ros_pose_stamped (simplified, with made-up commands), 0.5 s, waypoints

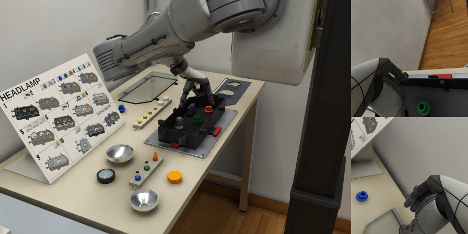R 693 -360 142, 0 0 -100, 88 47 0, 35, tips 14 25 134, 25 77 136, 7 77 135, -11 43 71. L 345 -248 98, 0 0 -100, 78 63 0, 71, tips 9 9 133, 16 -110 135, 6 -47 80, -11 -44 71. Base. Camera -113 905 694, 38 -80 -47, -90 -43 -1
right_pose: {position: {x: 0.6930, y: -0.3595, z: 0.1416}, orientation: {x: -0.513, y: -0.858, z: 0.000, w: 0.003}}
right_gripper: {position: 0.0354}
right_thumb: {thumb_x: 0.0144, thumb_y: 0.0252, thumb_z: 0.1345}
right_index: {index_x: 0.0252, index_y: 0.0768, index_z: 0.1357}
right_middle: {middle_x: 0.0068, middle_y: 0.0769, middle_z: 0.1354}
right_ring: {ring_x: -0.0108, ring_y: 0.0434, ring_z: 0.0712}
left_pose: {position: {x: 0.3453, y: -0.2483, z: 0.0978}, orientation: {x: -0.431, y: -0.902, z: 0.000, w: 0.000}}
left_gripper: {position: 0.0710}
left_thumb: {thumb_x: 0.0089, thumb_y: 0.0087, thumb_z: 0.1334}
left_index: {index_x: 0.0164, index_y: -0.1100, index_z: 0.1350}
left_middle: {middle_x: 0.0062, middle_y: -0.0470, middle_z: 0.0803}
left_ring: {ring_x: -0.0107, ring_y: -0.0438, ring_z: 0.0712}
base: {forward: 0.0000, left: 0.0000, turn_left: 0.000}

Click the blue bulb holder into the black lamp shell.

right_pose: {position: {x: 0.6825, y: -0.2884, z: 0.1059}, orientation: {x: -0.625, y: -0.781, z: 0.002, w: 0.001}}
right_thumb: {thumb_x: 0.0147, thumb_y: 0.0251, thumb_z: 0.1345}
left_pose: {position: {x: 0.3533, y: -0.1577, z: 0.1046}, orientation: {x: -0.386, y: -0.922, z: 0.002, w: 0.002}}
left_gripper: {position: 0.0435}
left_thumb: {thumb_x: 0.0127, thumb_y: -0.0111, thumb_z: 0.1299}
left_index: {index_x: 0.0165, index_y: -0.0913, index_z: 0.1315}
left_middle: {middle_x: 0.0062, middle_y: -0.0470, middle_z: 0.0801}
left_ring: {ring_x: -0.0107, ring_y: -0.0438, ring_z: 0.0713}
base: {forward: 0.0002, left: 0.0005, turn_left: 0.000}
